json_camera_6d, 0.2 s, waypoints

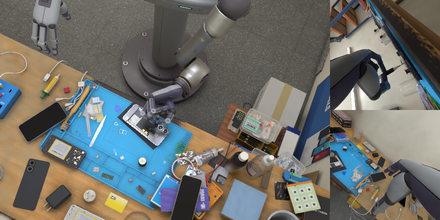R -315 -229 1018, -7 37 93, -28 89 -37, 106, tips 16 -12 136, 28 115 137, 6 116 138, -18 116 134. L -29 53 1129, -11 93 -35, 98 15 10, 0, tips 18 -40 113, 24 -61 115, 6 -32 78, -11 -28 71. Camera 1154, 7 -37 -93
{"right": {"position": [-0.315, -0.229, 1.018], "rotation": [0.959, 0.280, -0.044, -0.275, 0.886, -0.374], "gripper": 0.106, "thumb": [0.016, -0.012, 0.136], "index": [0.028, 0.115, 0.137], "middle": [0.006, 0.116, 0.138], "ring": [-0.018, 0.116, 0.134]}, "left": {"position": [-0.029, 0.053, 1.129], "rotation": [-0.148, 0.335, 0.931, 0.983, 0.153, 0.101], "gripper": 0.000, "thumb": [0.018, -0.040, 0.113], "index": [0.024, -0.061, 0.115], "middle": [0.006, -0.032, 0.078], "ring": [-0.011, -0.028, 0.071]}}

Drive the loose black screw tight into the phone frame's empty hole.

{"right": {"position": [-0.315, -0.229, 1.018], "rotation": [0.959, 0.280, -0.045, -0.276, 0.886, -0.374], "gripper": 0.106, "thumb": [0.016, -0.012, 0.136], "index": [0.028, 0.115, 0.137], "middle": [0.005, 0.116, 0.138], "ring": [-0.018, 0.116, 0.134]}, "left": {"position": [-0.026, 0.052, 1.123], "rotation": [-0.129, 0.366, 0.922, 0.983, -0.075, 0.167], "gripper": 0.001, "thumb": [0.019, -0.050, 0.106], "index": [0.023, -0.053, 0.110], "middle": [0.005, -0.031, 0.080], "ring": [-0.011, -0.028, 0.071]}}
